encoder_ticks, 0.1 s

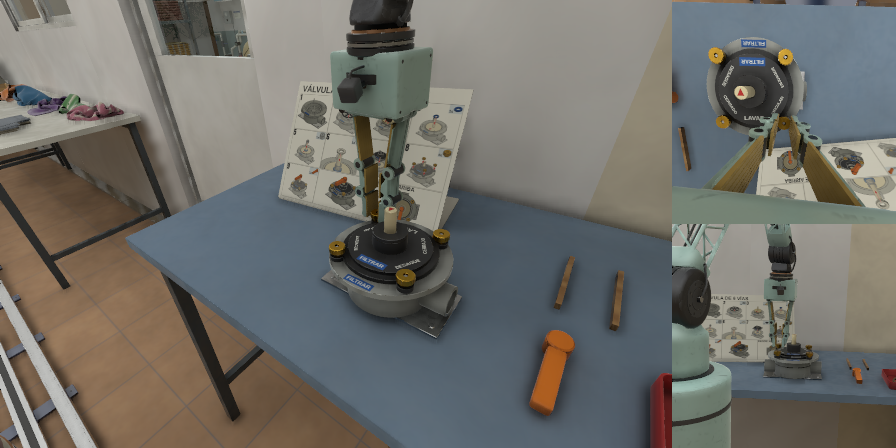R joints 19 38 112 0 29 168, 699 -227 121, 0 0 -100, 11 99 0, 22. Torso joints 157. Base. Camera 276 -490 406, 64 55 -54, 62 -78 -6
2261,2483,3328,2047,2382,3959,22,157,0,0,2048

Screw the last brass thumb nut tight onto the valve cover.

2262,2483,3328,2046,2382,3954,35,157,0,0,2048
